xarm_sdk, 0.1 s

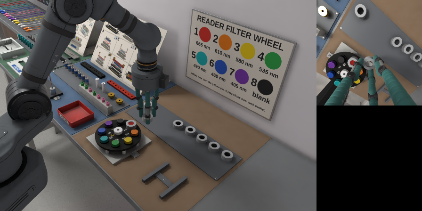R 506 -199 86, 3 0 -100, 86 -51 2, 36. Base. Camera -197 -570 705, 73 35 -59, 44 -90 3
arm.set_servo_cartesian([505.9, -199.0, 85.6, 178.6, -0.6, 59.5])
arm.set_gripper_position(240)
base.move(0.0, 0.0, 0.0)

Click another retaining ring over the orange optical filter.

arm.set_servo_cartesian([463.8, -185.3, 85.6, 179.9, -0.2, 66.0])
arm.set_gripper_position(183)
